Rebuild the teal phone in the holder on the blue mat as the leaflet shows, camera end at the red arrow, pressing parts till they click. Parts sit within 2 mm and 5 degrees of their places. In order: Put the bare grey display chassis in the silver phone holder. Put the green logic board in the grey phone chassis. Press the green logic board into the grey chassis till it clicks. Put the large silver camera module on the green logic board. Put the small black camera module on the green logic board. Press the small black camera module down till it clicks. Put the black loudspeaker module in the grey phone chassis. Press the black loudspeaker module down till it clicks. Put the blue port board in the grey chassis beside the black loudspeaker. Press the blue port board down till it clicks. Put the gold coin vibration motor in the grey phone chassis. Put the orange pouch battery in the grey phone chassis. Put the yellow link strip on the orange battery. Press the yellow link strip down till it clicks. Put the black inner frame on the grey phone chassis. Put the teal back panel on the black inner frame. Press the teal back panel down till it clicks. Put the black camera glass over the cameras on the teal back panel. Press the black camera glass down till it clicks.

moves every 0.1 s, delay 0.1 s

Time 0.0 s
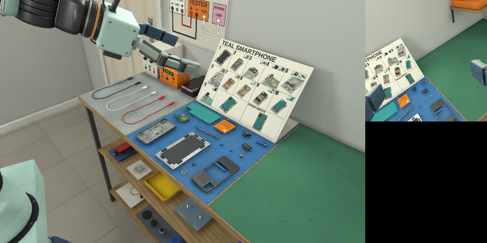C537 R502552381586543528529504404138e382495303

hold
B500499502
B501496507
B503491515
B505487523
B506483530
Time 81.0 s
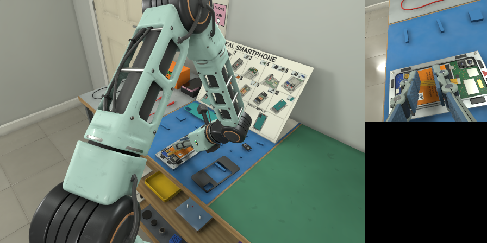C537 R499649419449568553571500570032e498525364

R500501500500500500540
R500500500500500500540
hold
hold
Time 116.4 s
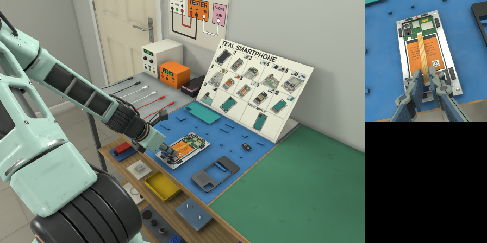C537 R489651412542581542569501428013e415527349

hold
hold
R501500499500501500497
hold
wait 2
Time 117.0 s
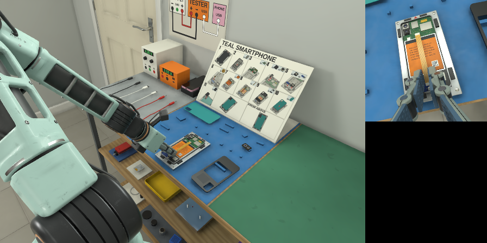C537 R489651411543581541569501427010e415527349

R500500500500500500504
hold
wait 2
R500499500
R500496500
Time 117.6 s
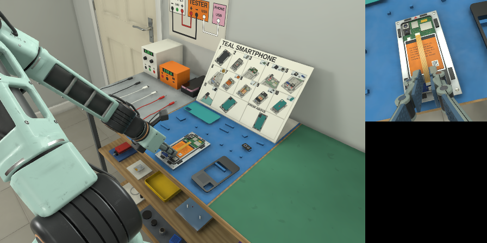C537 R489651411543581541569501427014e415527349

R505495505500500500486
R513496512500501500500
R517499517
R517502517
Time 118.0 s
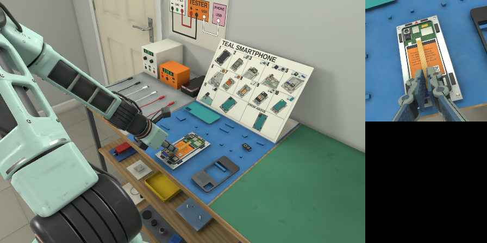C537 R492649414543580541568501427000e418525350

R513503513
R508502508
R503501503
hold
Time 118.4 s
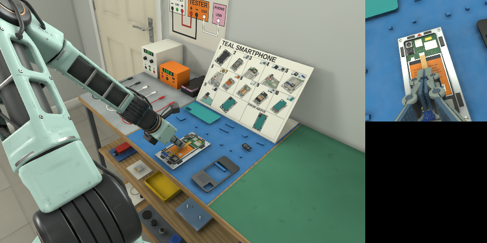C537 R498650419543581541568501427000e424526356

hold
hold
R500501500
R500502501
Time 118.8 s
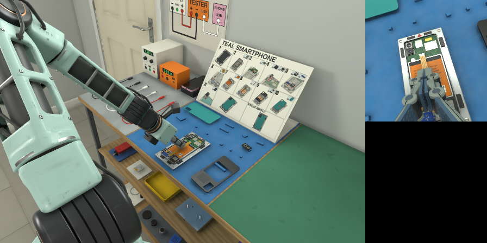C537 R498650419543580541568501427000e423527356

R500503501
R500504500
hold
hold
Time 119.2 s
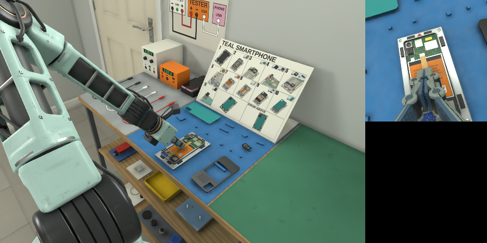C537 R498651420543580541568501427000e423528357

hold
R501495498
R504488496499500501540
R512481489497501504540
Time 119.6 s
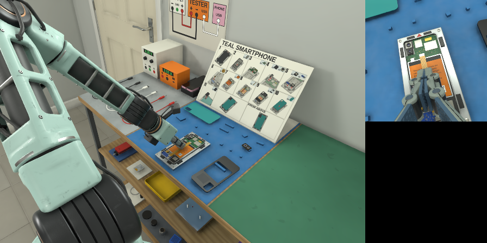C537 R498650419543581541568501427000e423527356

R520480483494501507540
R521484482494501509540
R519490484495501508540
R517494486495501507540
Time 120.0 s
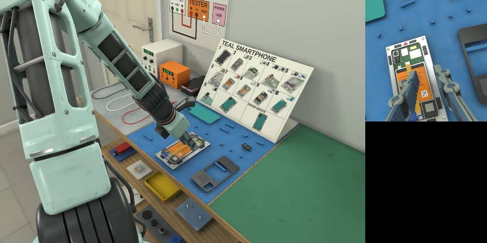C537 R506642412535587534567502426036e446510352

R517495486495500507540e565482483
R518497485495500508536e560488482
R518500484495501508500e554493483
R518501485495501508500
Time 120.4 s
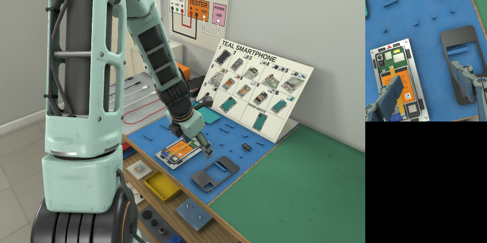C537 R513641406526592527566504425093e472502345

R520502484495501508500
R522506482495501509500
R524511480494501510500
R523515482495501508500
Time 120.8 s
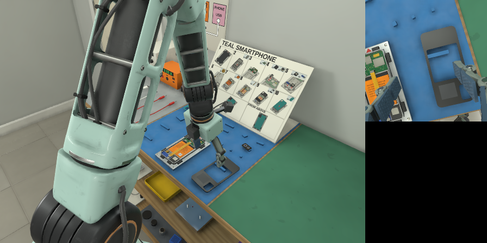C537 R522643398515597520564505424093e493502338

R518519487498501505500
R510518492
R504514496500500500500
R501507499
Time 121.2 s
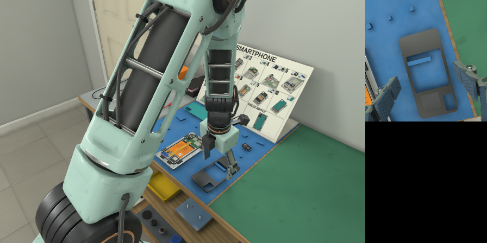C537 R529650393509598516563507423093e506507337

R501502500
hold
hold
R499504501
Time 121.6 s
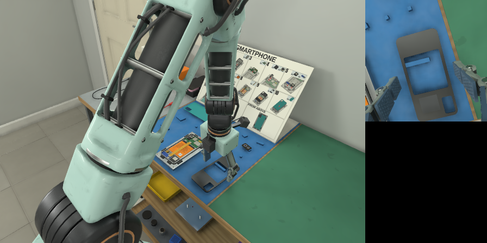C537 R529651393509598516563507423093e507508338

R499508501500500500492
R500508501
R501505500
hold
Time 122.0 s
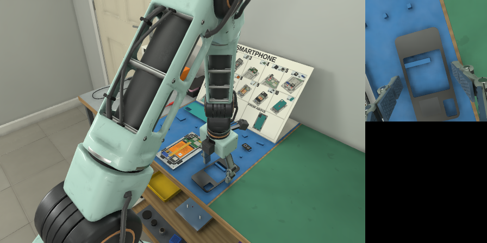C537 R529654394509598516563507423085e507510340

R500501500
R500500500501500500487
hold
R500500500
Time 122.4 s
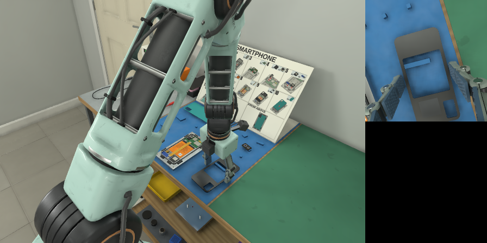C537 R529654394509598517563507423077e508510340

hold
hold
R500500500500500500494
hold
hold
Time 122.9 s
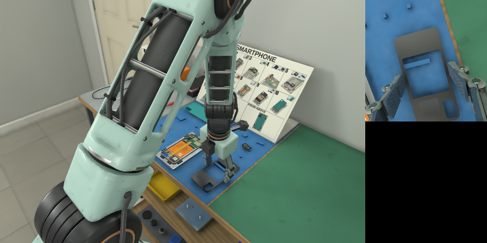C537 R529654394509598517563507423076e508510340

R499491500
R498480501500499500500
R496470504501497498500
R493468508502493497500
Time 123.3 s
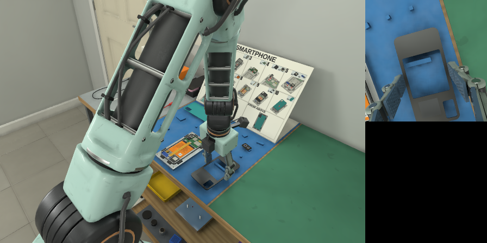C537 R529650394509598517564507423076e506507337

R492475508504489495500
R493485506506486494500
R494491504507485494500
R495493503508484494500
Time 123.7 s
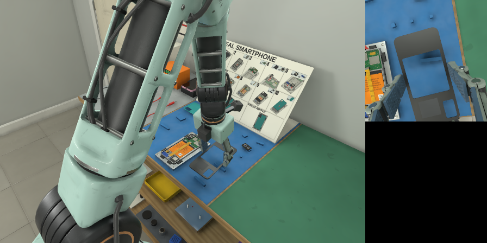C537 R526639397513596525575506435076e500501330

R496494503508484495500
R496494503508485496500
R495495503508485496500
R496495503508484496500
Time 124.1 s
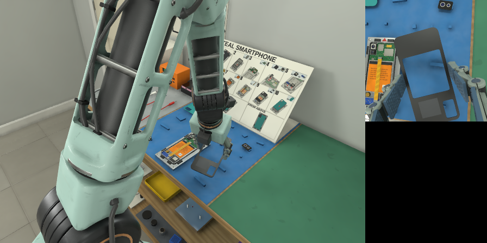C537 R524636398514591539589506455076e499499326

R496495503508484497500e512501488
R496496503508484498500
R495496503508483499500
R495497503508483499500
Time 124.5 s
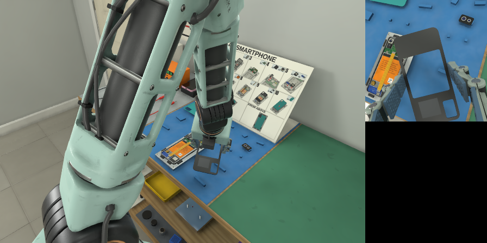C537 R522634399507585552598505479076e503499321

R496497503508484500500
R495497504507484500500
R497496505507483500500
R497496505507482501500
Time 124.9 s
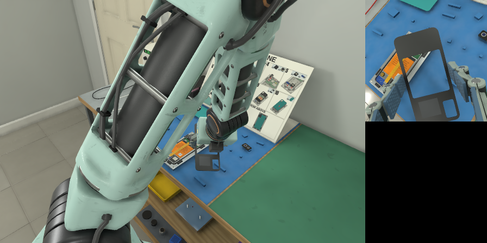C537 R520633401494579561600504504076e514503313

R496497505506482501500
R496498504505482501500
R496498505504483501500
R496498505503482501500
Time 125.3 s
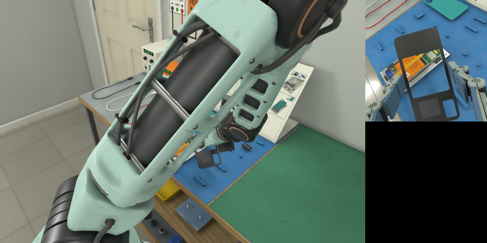C537 R518631403476573564595504531076e521507311

R496499505503482500500
R496499505502482500500
R496499506501482500500
R496499507501482500500
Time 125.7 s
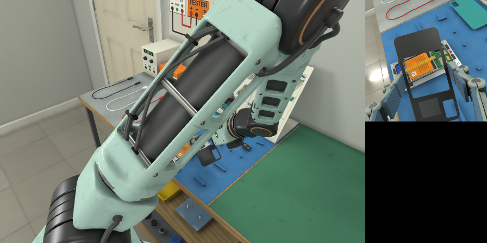C537 R517630405458570558583503556076e524511317

R495500506500482500500
R496500506500482499500
R495500507500482498500
R495500506499483498500
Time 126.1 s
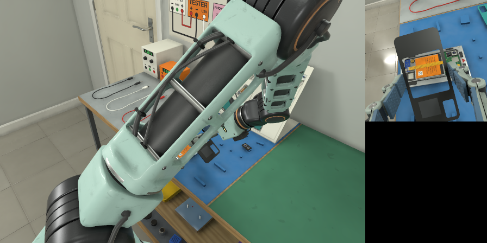C537 R515630408444570544564502577076e527516325

R495500506499482497500
R495501506499482496500e493508526
R495502506498483496500e487506529
R494501507498483495500e485506528
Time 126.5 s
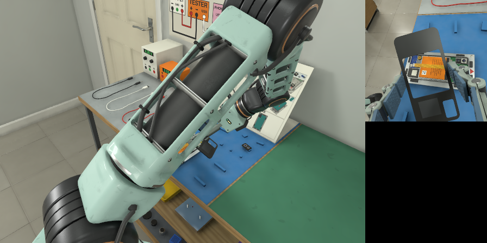C537 R513630410437573527541501591076e526520335

R495501506499483494500e484505527
R495502506500483494500e483504525
R494502505500483494500e482504524
R494502505500483493500e480503522
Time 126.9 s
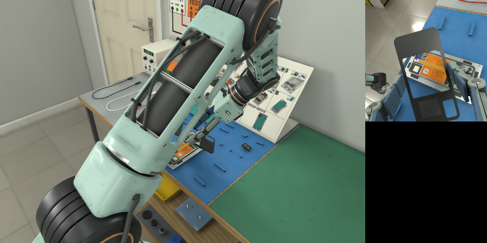C537 R510631413439578509516501599076e519522346

R494503505500483492500e479502520
R494503504501484492500e477501519
R495503504501484492500e475500518
R495503504502484492500e472499517
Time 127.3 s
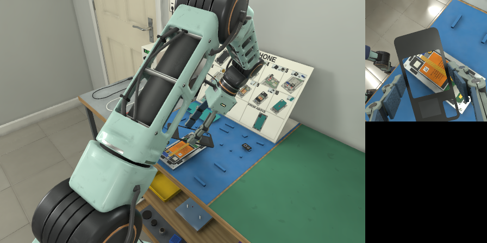C537 R508632415447585494490500599076e510523355

R495504504502484492500e473498514
R495504503503484492500e474497510
R496504503504484491500e474496508
R495504502504484492500e474495506
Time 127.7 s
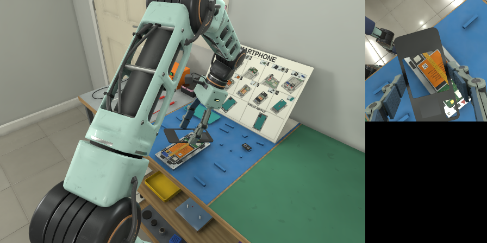C537 R506633417460591486466499594076e498523362

R495505502504484492500e475494504
R495506503505485492500e479494501
R494509504506485492500e482494500
R494513505506486493500e483497502
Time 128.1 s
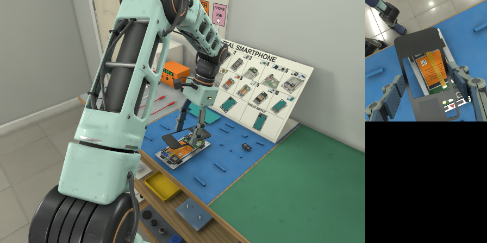C537 R504636418475596485444499583076e488520364

R494522506504490496500e488506508
R493529506501496498500e495514513
R496525505
R498517503
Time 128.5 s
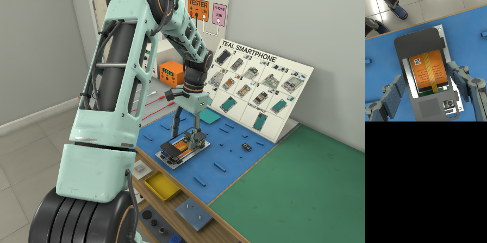C537 R501645420484598487432499574076e483523367

R499508500
hold
R500500500
hold
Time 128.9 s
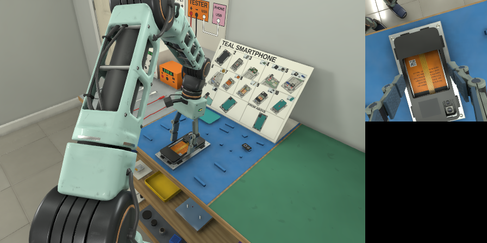C537 R500650421485598487432499574076e483525369

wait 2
R501501500
R501503500
R501504500
R500503500
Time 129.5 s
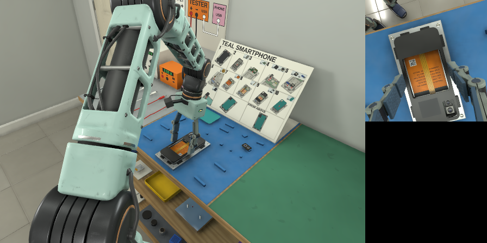C537 R501650421484598487432499574076e483526369

R500501500501500500500
hold
hold
R500501500
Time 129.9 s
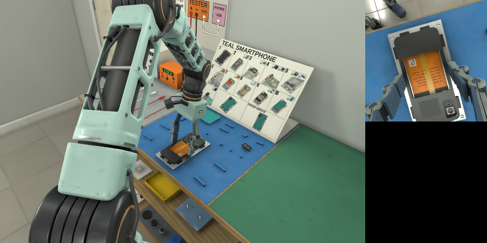C537 R501651421484598488432498574076e484526369

R500503500
R500504500
R500505500
R500506500
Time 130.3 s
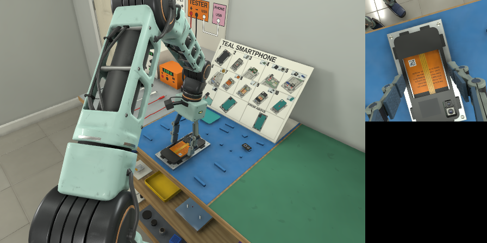C537 R501652421485598488432498574076e484526369

hold
hold
hold
R500502500499500500514
R500500500499500500509
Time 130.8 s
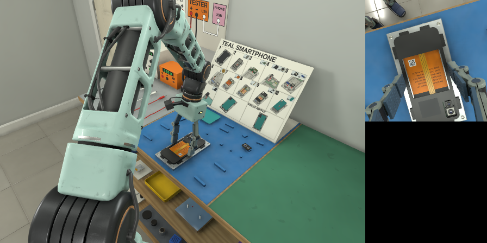C537 R501652421485598488432498574076e484526369

R500498500
hold
R500499500
hold
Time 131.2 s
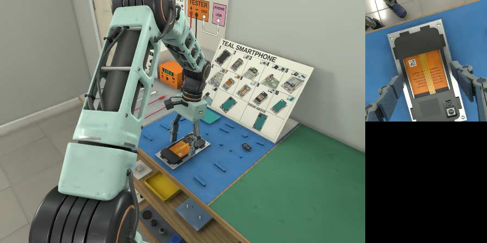C537 R501652421485598487432499574085e484526369

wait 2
R501492503
R503485507500501501507
R506483513499506502500
R508486518497512503500e503511507
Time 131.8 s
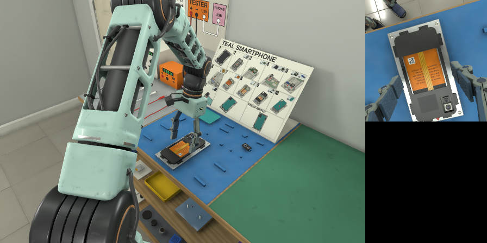C537 R501648422484598487433499574086e484525369

R508490519496516504500e502516511
R506493517497517505500e506516510
R506495516498517505500
R508495516498517505500
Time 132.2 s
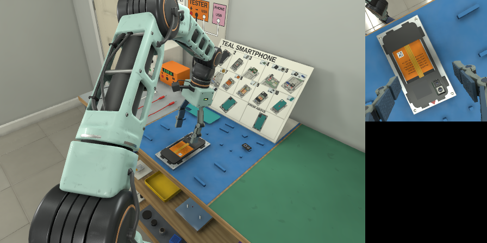C537 R504643430476596487450499587092e486531373

R508496517498517506500
R508497518498517506500
R508497519499517506500
R508498520499517505500
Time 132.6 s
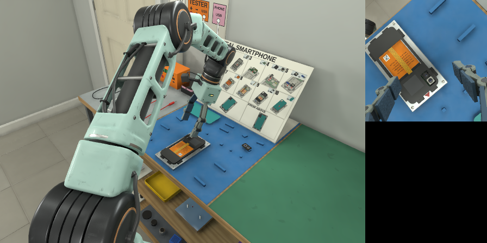C537 R508641437465593491474499597092e492538375

R508499519500517506500
R509499520500517506500
R509499520500517506500
R509500520501517506500
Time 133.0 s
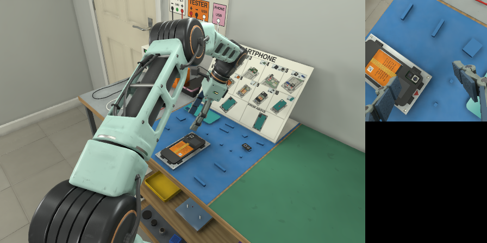C537 R512640446456590500500500600092e499546376

R509501520502517505500
R509500520502517505500
R509501519502517505500
R509502519502517506500
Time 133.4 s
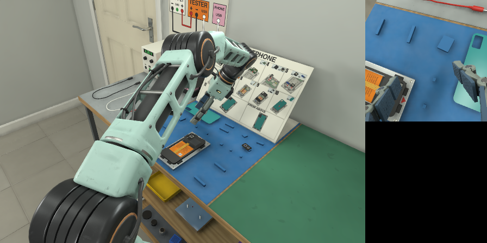C537 R515640455450586514526500597092e504552376

R508503518502518506500
R508504518503517505500
R507503518504517504500
R507504517503517504500
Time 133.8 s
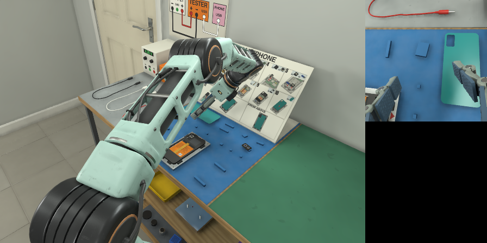C537 R519641463449581529550500587092e507554375

R507505518504517504500
R507508521504516504500
R506513524503511503500
R505517525501505501500
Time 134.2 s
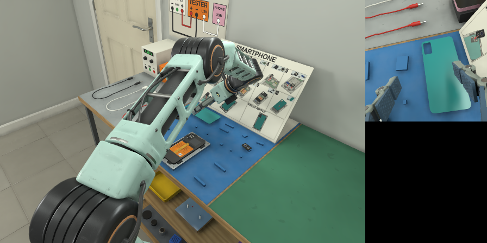C537 R522644471453575546570500571092e508554375

R502517518
R499513510
R499506504
hold
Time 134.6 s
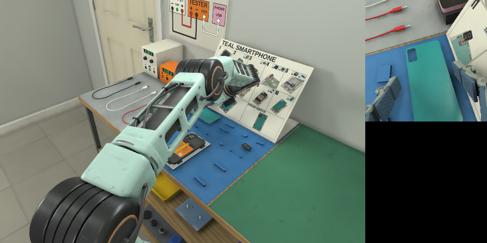C537 R523650479454575548573501568092e510566377

R500500500
hold
R500501500
R499504501
